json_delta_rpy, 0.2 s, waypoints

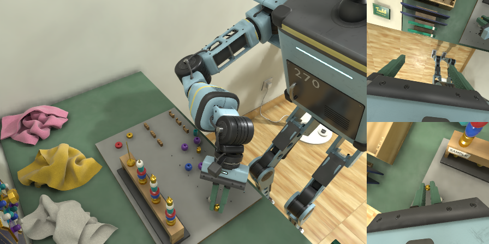R 547 68 69, 41 31 -86, 61 -79 0, 13. L 356 325 352, 0 0 -100, 0 -100 0, 110. Base. Camera 821 311 743, -40 -57 -72, -82 57 0

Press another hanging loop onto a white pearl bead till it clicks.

{"right": {"position": {"x": 12.0, "y": -16.3, "z": 20.0}, "rotation": {"roll": 0.0, "pitch": 0.0, "yaw": -9.0}, "grip": 0.00}, "left": {"position": {"x": 0.1, "y": -0.3, "z": 0.0}}, "base": {"forward": 0.0, "left": -0.2, "turn_left": 0.0}}
